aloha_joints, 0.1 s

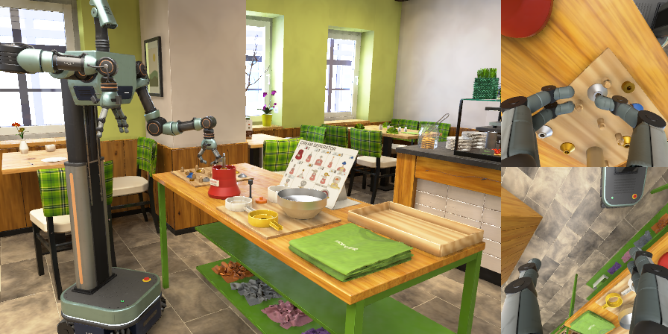R joints -3 93 119 91 -86 -61, 392 -431 388, 0 0 -100, 0 100 0, 126, tips 0 -75 146, 12 74 147, -12 74 147. L joints 12 9 89 9 -102 0, 477 292 122, -2 0 -100, -100 0 2, 26, tips 0 22 129, 12 -21 131, -12 -21 131. Torso joints 881. Base. Camera 1304 -1661 562, -28 94 -21, 96 29 0
[0.204, 0.153, 1.560, 0.149, -1.778, -0.006, 0.21, 0.000, 0.022, 0.129, 0.012, -0.021, 0.131, -0.012, -0.021, 0.131, -0.054, 1.626, 2.081, 1.594, -1.497, -1.060, 1.00, 0.000, -0.075, 0.146, 0.012, 0.074, 0.147, -0.012, 0.074, 0.147, 0.881, 0.000, 0.000, 0.000]

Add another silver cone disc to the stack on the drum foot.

[0.108, 0.235, 1.549, 0.227, -1.664, -0.070, 0.21, 0.000, 0.022, 0.129, 0.012, -0.021, 0.131, -0.012, -0.020, 0.131, -0.056, 1.628, 2.080, 1.594, -1.495, -1.061, 1.00, 0.000, -0.075, 0.146, 0.012, 0.074, 0.147, -0.012, 0.074, 0.147, 0.881, 0.000, 0.000, 0.000]
